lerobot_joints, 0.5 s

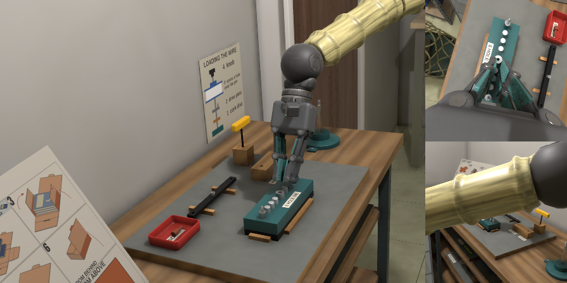R joints 124 48 63 126 -61 -51 -24, 582 -51 99, 1 47 -88, 100 -1 1, 11. Torso joints 519. Base. Camera 191 883 568, 48 -80 -36, -87 -48 -10
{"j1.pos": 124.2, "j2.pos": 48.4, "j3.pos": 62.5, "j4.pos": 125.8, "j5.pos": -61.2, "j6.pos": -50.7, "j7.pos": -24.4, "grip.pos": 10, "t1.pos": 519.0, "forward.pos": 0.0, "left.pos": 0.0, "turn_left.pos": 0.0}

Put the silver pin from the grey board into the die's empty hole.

{"j1.pos": 123.7, "j2.pos": 48.3, "j3.pos": 61.7, "j4.pos": 126.1, "j5.pos": -62.0, "j6.pos": -49.7, "j7.pos": -24.3, "grip.pos": 0, "t1.pos": 519.0, "forward.pos": 0.0, "left.pos": 0.0, "turn_left.pos": 0.0}
